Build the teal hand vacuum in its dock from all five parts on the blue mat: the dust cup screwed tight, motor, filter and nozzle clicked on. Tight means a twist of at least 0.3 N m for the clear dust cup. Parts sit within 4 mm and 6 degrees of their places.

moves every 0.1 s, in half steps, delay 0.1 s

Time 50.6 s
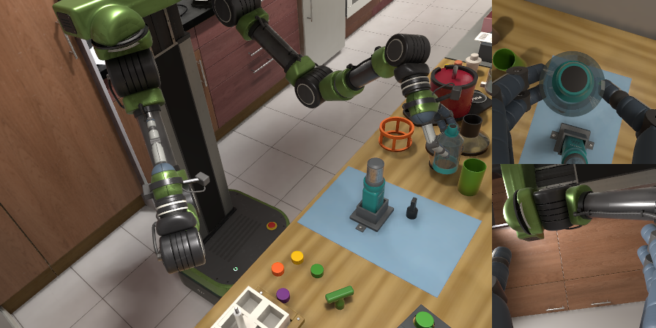C542 R431643421471502596492600496126t500425646i512574647m488574647e423704438 L592669436550582474453500412048t500532645i512466647m488466647e527675519

L496370504500480500500
L492370505500480498500
L485368507500476498500
L477366510500474500500
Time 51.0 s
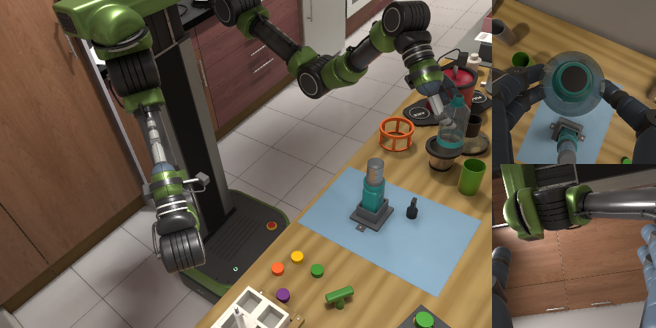C542 R431643421471502596492600496126t500425646i512574647m488574647e423704438 L592649437553582480463501407048t500532645i512466647m488466647e529662513

L463366515500468500500
L446370521500464500500
L418390531502456500500
L393416541502452500500
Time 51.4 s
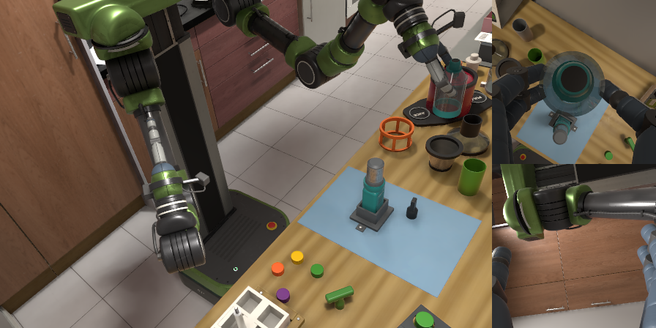C542 R431643421471502596492600496126t500425646i512574647m488574647e423704438 L584629439556582490482501402048t500532645i512466647m488466647e526650506

L374466549502448500500
L370514551500448500500
L385566544500452500500
L409600536500456502500
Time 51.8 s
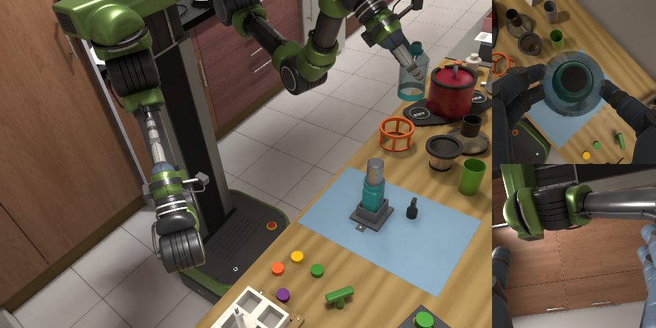C542 R431643421471502596493600496126t500425646i512574647m488574647e423704438 L565627446556582506509501400048t500532645i512466647m488466647e513655500

L438626527502462502500
L458638520502468502500
L475640514502474500500
L483638509502478500500
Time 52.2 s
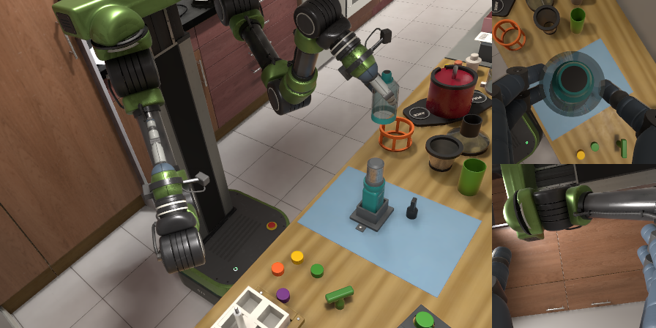C542 R431643421471502596492600496126t500425646i512574647m488574647e423704438 L556648450553583517528502404048t500532645i512466647m488466647e504672503

L491636507502480500500
L496628504500482500500
L498604502500486500500
L500576502
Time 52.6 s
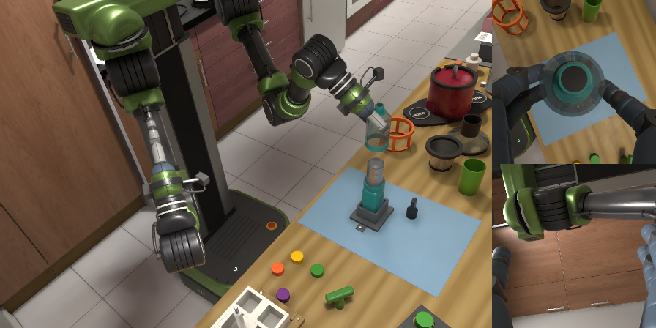C542 R431643421471502596493600496126t500425646i512574647m488574647e423704438 L555668450551583523538502407048t500532645i512466647m488466647e499685509

L498544502500496500500
hold
hold
L500500504
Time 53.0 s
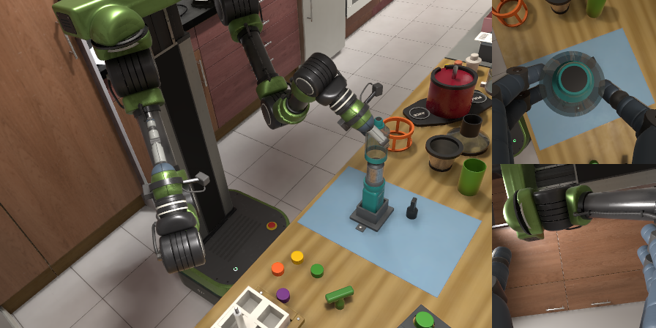C542 R431643421471502596493600496126t500425646i512574647m488574647e423704438 L555674450551583524539502408048t500532645i512466647m488466647e498688511

hold
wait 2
L500508502498498500500
L500518500496498502500
L500532500
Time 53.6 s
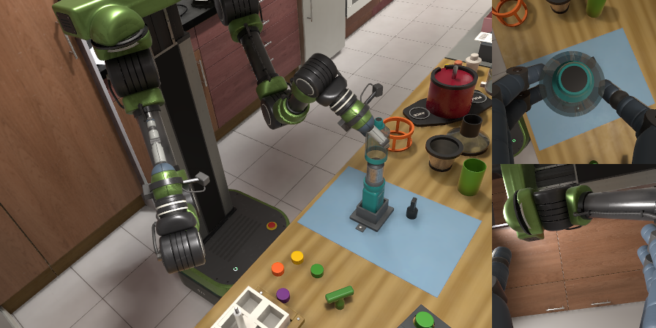C542 R431643421471502596493600496126t500425646i512574647m488574647e423704438 L555675450551583524540502408048t500532645i512466647m488466647e498688512

L500540502
L500552504498500500500
L500562504
L498568504
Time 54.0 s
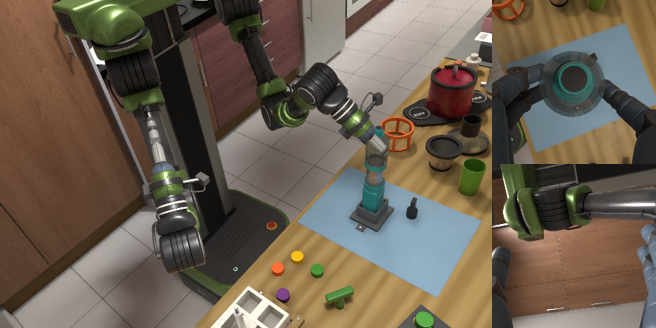C542 R431643421471502596493600496126t500425646i512574647m488574647e423704438 L556683450550584523540501408048t500532645i512466647m488466647e497692515

L498568502
L498558502
L498546502500502500500
L498528504500510500500
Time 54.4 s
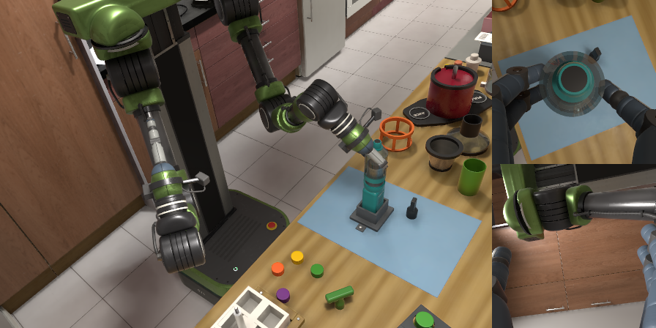C542 R431643421471502596493600496126t500425646i512574647m488574647e423704438 L555693450550583523540501408048t500532645i512466647m488466647e496697519

L498514504500520500500
L499504506498540500500
L497504508500560500500
L497504508500580502500
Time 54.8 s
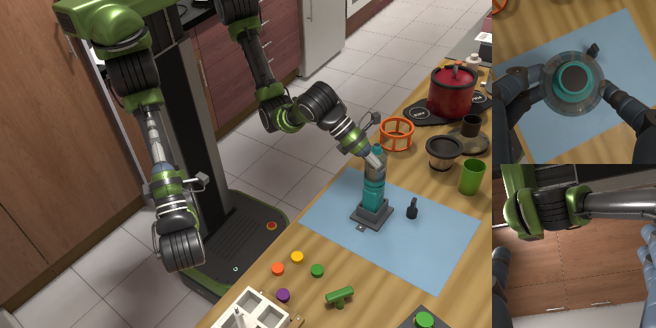C542 R431643421471502596493600496126t500425646i512574647m488574647e423704438 L555694450554583514523501403048t500532645i512466647m488466647e496700523

L497504510500592502500
L499504510500598500500t500467487i500531490m500530490
L499504512498600500500
L499504510498602500500
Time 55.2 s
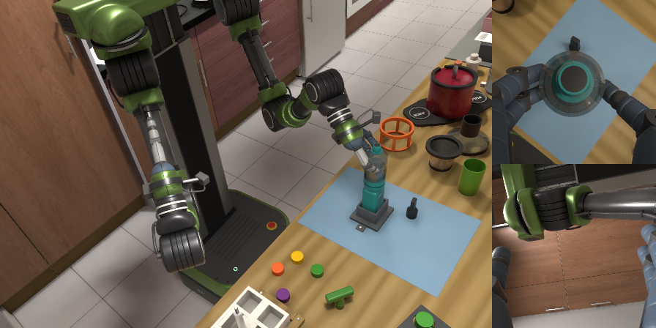C542 R431643421471502596493600496126t500425646i512574647m488574647e423704438 L555694451553583486473501404048t500532645i512466647m488467646e499705532

L501504510500602502500
L501504510500604502500
L503504510500602502500
L503504508500598502500
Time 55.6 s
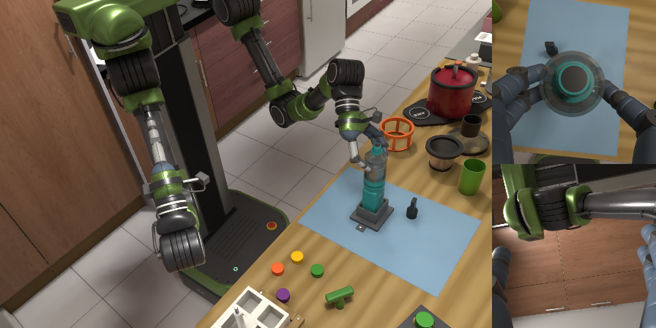C542 R431643421471502596492600496126t500425646i512574647m488574647e423704438 L555695451538584461427501432048t500532645i512466647m488467646e507705536

L503504508500590502500
L502504506500572502500
L500502504498552500500
L498502504500530500500
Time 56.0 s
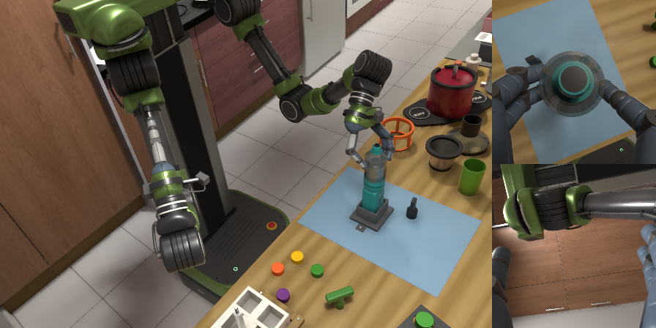C542 R431643421471502596492600496126t500425646i512574647m488574647e423704438 L555695452519584448405501468048t500532644i512466647m488466646e515701536

hold
hold
hold
L498502502500502502500
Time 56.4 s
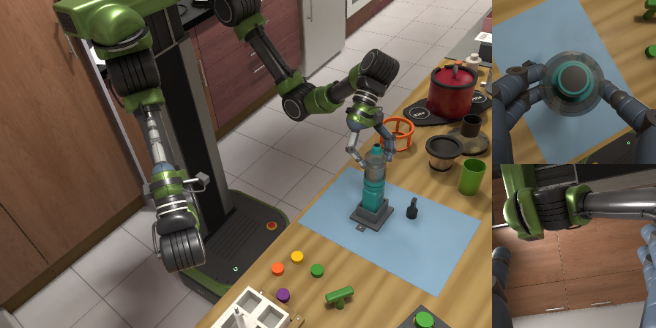C542 R431643421471502596492600496126t500425646i512574647m488574647e423704438 L555695452516583447404501473048t500531644i512466647m488466646e516700536

hold
hold
hold
L496504502500498500500t500483496i500516497m500516497
L496504502500494500500t500499500i500501500m500501500
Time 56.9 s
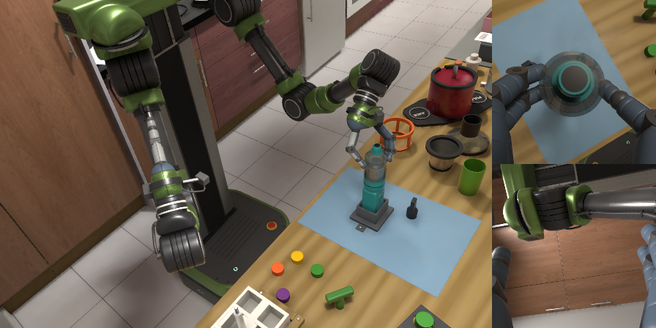C542 R431643421471502596493600496126t500425646i512574647m488574647e423704438 L555695452515583447404501474049t500532645i512466647m488466646e516700536

L496504500498484498500t500501500i500499500m500499500
L494504501496474496500t500503500i500498500m500498500
L494506501491452491500t500504500i500497500m500498500
L492506499489428483500t500508500i500494500m500495500
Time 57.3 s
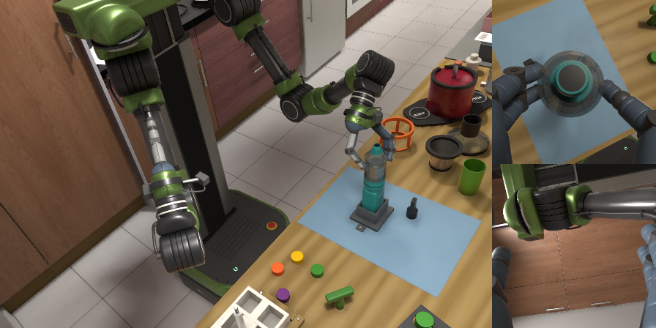C542 R431643421471502596492600496126t500425646i512574647m488574647e423704438 L555695451524582448408502462055t500535645i512463647m488462646e513703537

L490504497486408477500m500494500
L490502497488394471500t500505501i500497500m500496500
L492500497489388467500m500499500
L494500495495386462500i500501500m500501500
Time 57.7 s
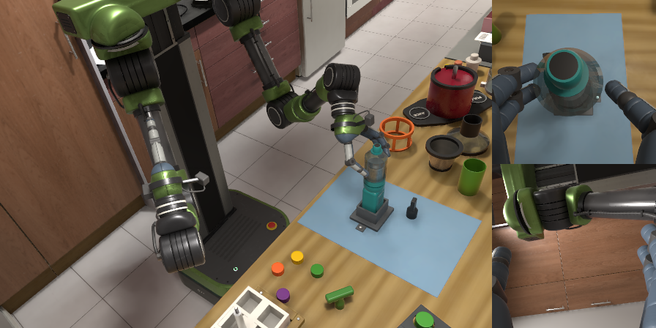C542 R431643421471502596493600496126t500425646i512574647m488574647e423704438 L555697451558574466441510420066t500542645i512458647m488458647e499710539

L495500492501384460500
L497500490505384461500
L497500488511384463500
L499498488517386464500
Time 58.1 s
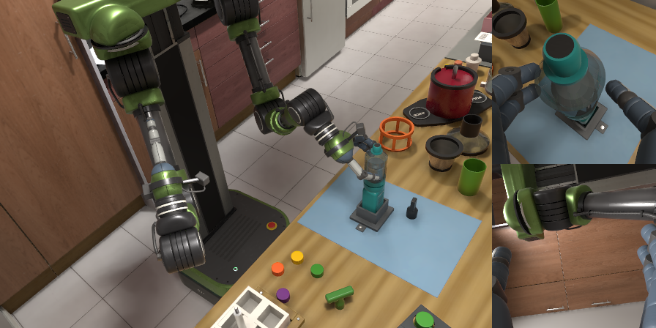C542 R431643421471502596493600496126t500425646i512574647m488574647e423704438 L555697450578561513503518402066t500542646i512459647m488459647e489707530

L499498490522392470500
L501496492522402474500
L502496496518422480500
L502496500513444487500
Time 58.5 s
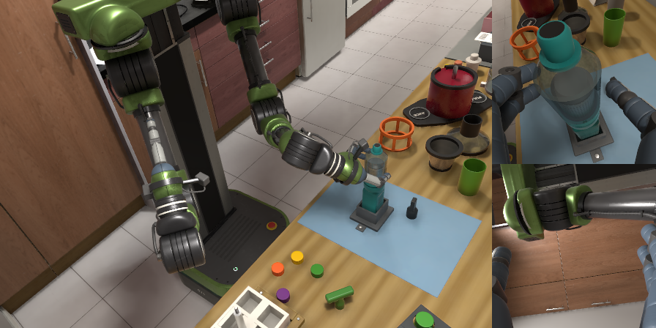C542 R431643421471502596493600496126t500425646i512574647m488574647e423704438 L555697449565545561557525421066t500542646i512459647m488459647e490690511

L500496502507466493500
hold
hold
hold
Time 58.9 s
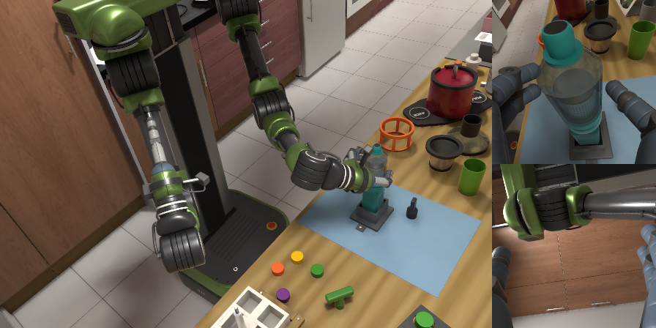C542 R431643421471502596493600496126t500425646i512574647m488574647e423704438 L555697449556541572568526432066t500542646i512459647m488459647e491682505

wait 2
L500498504500504500500t500493500i500507500m500508500
L498498504500508500500t500488500i500512500m500512500
L498498504500516500500t500488500i500512500m500512500
L496500504500526500500t500499500i500499500m500512500
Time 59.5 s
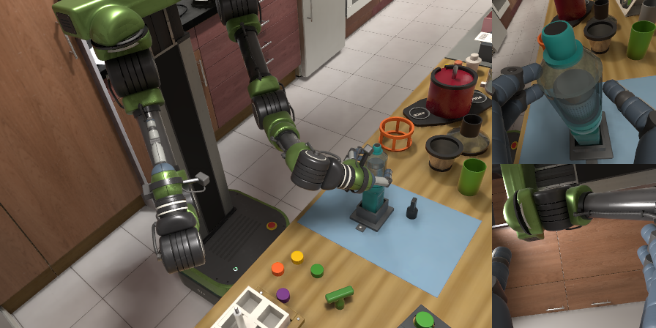C542 R431643421471502596493600496126t500425646i512574647m488574647e423704438 L555697449558541570567526430055t500536646i512462647m488466647e491684506

L497500506500546500500t500493498i500505498m500504499
L495502510500568500500t500479494i500517496m500514496
L493502513500588500500t500467488i500528493m500523493
L493502515500600500500t500464486i500531492m500528491
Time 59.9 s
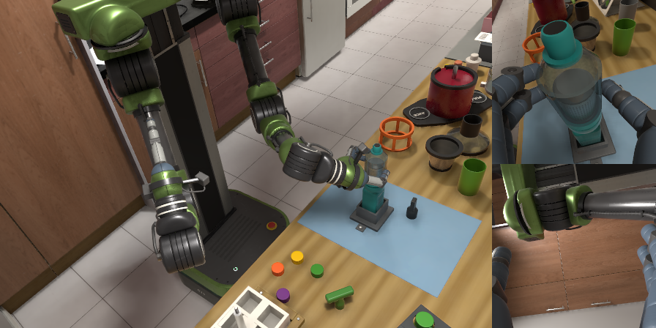C542 R431643421471502596493600496126t500425646i512574647m488574647e423704438 L555697450574541553546526415052t500534645i512462647m488467647e487698518

L493500517500606500500i500532492
L494500519500610500500t500467487m500529491
L496502520500610498500
L500502520500610498500
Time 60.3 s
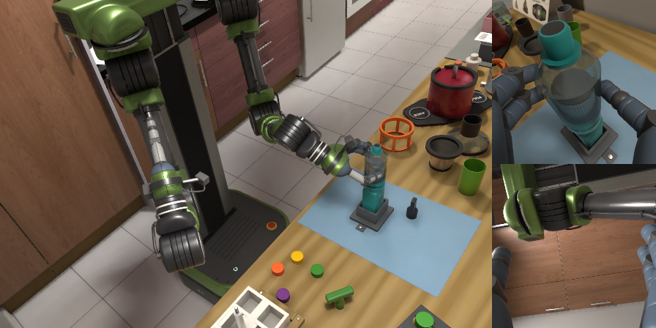C542 R431643421471502596493600496126t500425646i512574647m488574647e423704438 L555697450591542504492525404051t500533644i512462647m488467646e485714540

L502502520500610498500
L504502518500610500500
L505502518500612500500
L507502515500612500500
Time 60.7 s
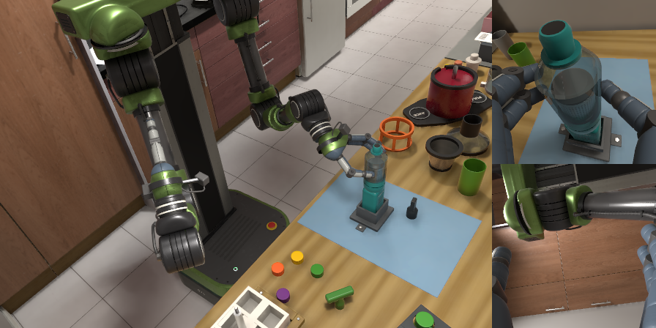C542 R431643421471502596493600496126t500425646i512574647m488574647e423704438 L555698451577542452439525425051t500533644i512462647m488467646e489719555

L509502513500612498500
L511502513500612498500
L511502511498608500500
L511502509498600500500
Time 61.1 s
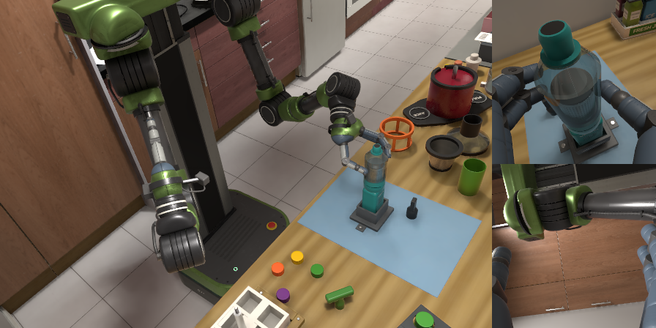C542 R431643421471502596493600496126t500425646i512574647m488574647e423704438 L555698452537541417407526472051t500533644i512462647m488467646e502715554

L509500509498578500500
L507500507500556500500
L504500506500532500500
hold
